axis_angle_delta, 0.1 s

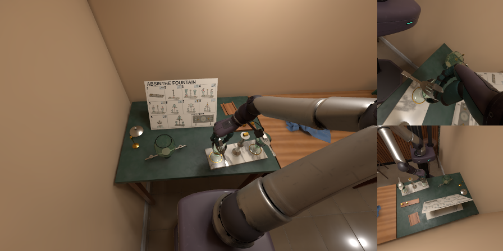R 375 -32 180, 0 0 -100, -13 99 0, 14, tips 16 30 124, 24 60 126, 6 59 125, -10 41 59, -22 40 54. Base. Camera 16 146 795, 61 -5 -79, -8 -100 0

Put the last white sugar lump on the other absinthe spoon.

position: 0.0 0.0 -0.2; rotation: 0.81 -0.53 -0.26 0.1; gripper: 0.0; thumb: 0.1 0.7 -0.2; index: 0.0 -0.3 0.0; middle: 0.1 -0.3 -0.1; ring: 0.0 0.0 0.0; little: 0.1 0.0 0.1
base: 0.0 0.0 0.0
